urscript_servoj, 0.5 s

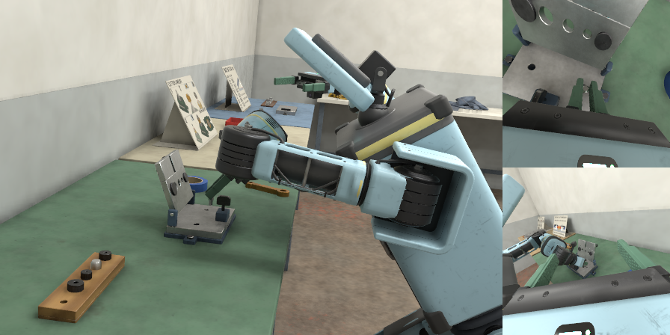R joints 123 115 -52 135 -24 34 -37, 363 -312 345, 68 73 -7, 73 -68 4, 110. L joints 132 2 -92 101 -121 100 107, 525 -52 72, 64 12 -76, 17 -98 0, 13. Torso joints 285. Base. Camera 264 1355 473, 11 -97 -22, -99 -14 9
servoj([2.1479, 2.0121, -0.9133, 2.3645, -0.4132, 0.6007, -0.6394]) # right
rq_move(0) # right
servoj([2.3098, 0.0277, -1.6023, 1.7713, -2.1107, 1.7505, 1.8681]) # left
rq_move(225) # left
set_torso([0.285])
set_base([0.000, 0.000, 0.0000])

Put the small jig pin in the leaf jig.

servoj([2.3019, 0.0353, -1.6112, 1.7581, -2.1231, 1.7332, 1.8537]) # left
rq_move(255) # left
